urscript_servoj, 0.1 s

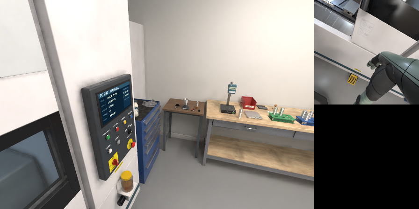R joints 62 -6 112 32 -95 -53, 342 -239 54, -8 15 -99, 100 1 -8, 115, tips 19 -13 148, 27 125 149, 5 126 150, -16 126 145. Torso joints 738. Base. Head -67 22. Camera 66 -86 943, 36 -85 -38, -92 -39 0
servoj([1.0766, -0.1050, 1.9540, 0.5613, -1.6617, -0.9192])
rq_move(0)
set_thumb([0.019, -0.013, 0.148])
set_index([0.027, 0.125, 0.149])
set_middle([0.005, 0.126, 0.150])
set_ring([-0.016, 0.126, 0.145])
set_torso([0.738])
set_base([0.000, 0.000, 0.0000])
set_head([-1.1708, 0.3854])

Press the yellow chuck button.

servoj([1.0748, -0.1052, 1.9543, 0.5597, -1.6607, -0.9185])
set_base([0.000, 0.000, -0.0658])
